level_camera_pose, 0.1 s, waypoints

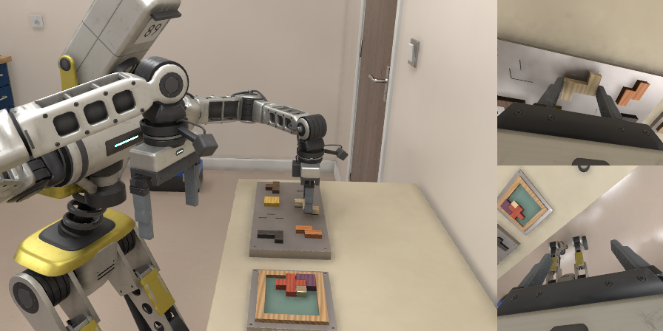R -122 347 659, 0 100 0, -46 0 -89, 110. L 158 566 1141, 0 100 0, -8 0 -100, 62. Base. Camera 620, 0 37 93, 100 0 0
R470587415500600500454500411110 L540642535500600500492500400062 B500500500

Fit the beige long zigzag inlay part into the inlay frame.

L539637530500600500483500401053
